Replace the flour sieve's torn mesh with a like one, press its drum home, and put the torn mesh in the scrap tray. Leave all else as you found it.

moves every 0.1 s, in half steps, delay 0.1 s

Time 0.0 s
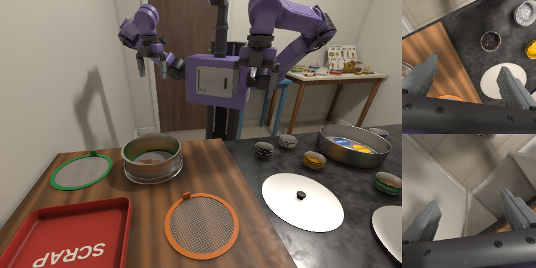C529 R449547461500600500593500464094e407510531 L539544393500600500593500463094e604501445

hold
B505500505
B516500517
B531501535
R500504489 L500506491 B545502550
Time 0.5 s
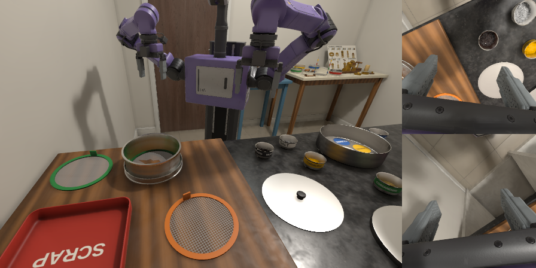C529 R449547456500600499594500466094e406510527 L542543391500600499594500466094e605501444

R501504487 B555503559
L504504492 B558503561
L504500499 B556503559
B548502552
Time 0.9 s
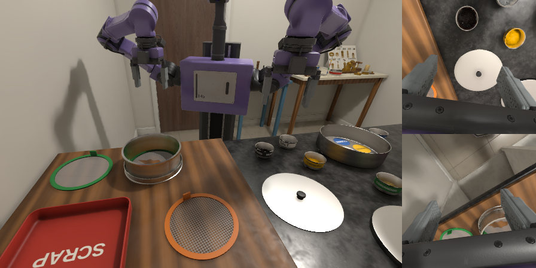C529 R455548424500600500598500481094e401510486 L557544374500600500598500480094e612501437

B537502540
B521501523
L497496507
R497496510
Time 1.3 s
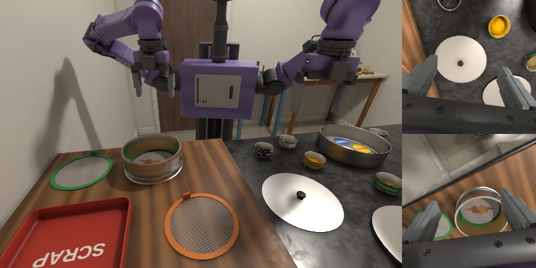C529 R464548400500600500600500493094e403510456 L571545362500600501600500493094e617501433

hold
hold
hold
L501502496
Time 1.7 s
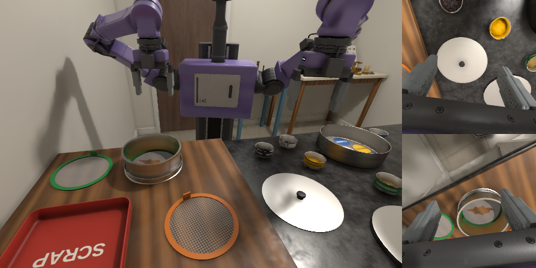C529 R463547402500600499600500493094e402510456 L570544364500600500600500492094e617500432

hold
hold
hold
hold
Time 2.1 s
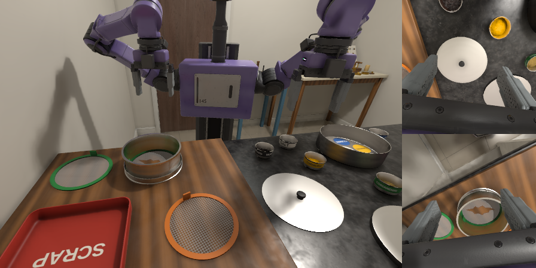C529 R463547402500600499600500493094e403510456 L570544364500600500600500492094e617500432

R501504492500494500500 L484506500
R500508486498486500500 L462510501500500502500
R500516472494474501500 L424520502
R498524458492464499460 L395528502501500504460e453492470
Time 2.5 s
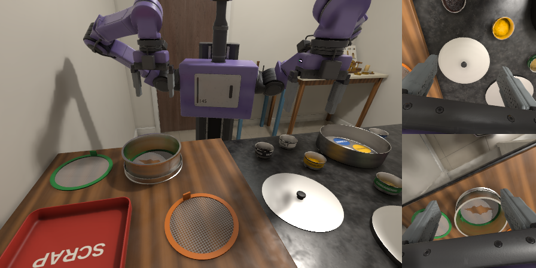C529 R464548400500600499600500497094e403511455 L567545364499600500600501492094e616500432

R499530450492456499460 L375534503501500506460e440494464
R499532448492454497460 L369536502501500506460e436496462
R501532447492452497489 L367536502499500508468e428498461
R501530447492454497500 L365534504e422500462
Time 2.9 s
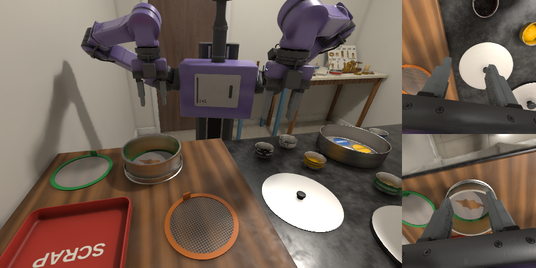C529 R464552393501600495598500519052e402514450 L549550364498600501600502492054e606499426

R501530447492452497500 L365536504499500508500e418506465
R501530447491454495500 L365536504e412510466
R501530447491452495500 L365536504501500508500e409514468
R503530449491454495500 L365536504501500508500e405518469
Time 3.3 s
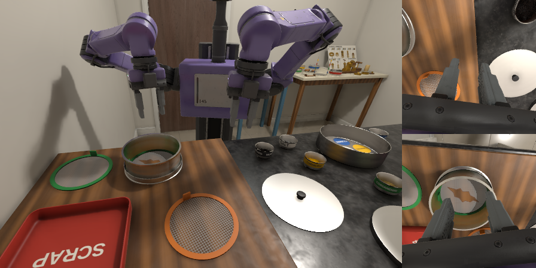C529 R464558383505599491588500548050e402520445 L524556365494600500600506492032e592499420

R503530449491452495500 L363536505e403524473
R503530449493454493500 L365536504499500508500e400530476
R503530451493454493500 L369534504e400536479
R502528453493458493500 L377532503499500506500
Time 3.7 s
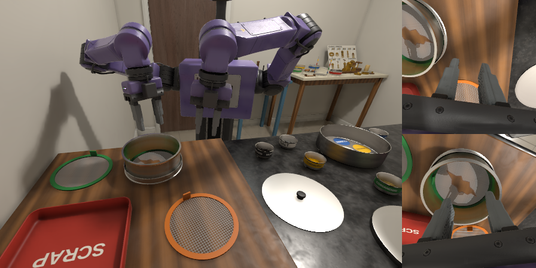C529 R464563374511599489571500571050e402525440 L501562365491600501599510492032e576503415

R503522463493466495500 L401526502499500506500
R503516475495476497500 L430518502
R502508488498486498500 L462510501
R503502495
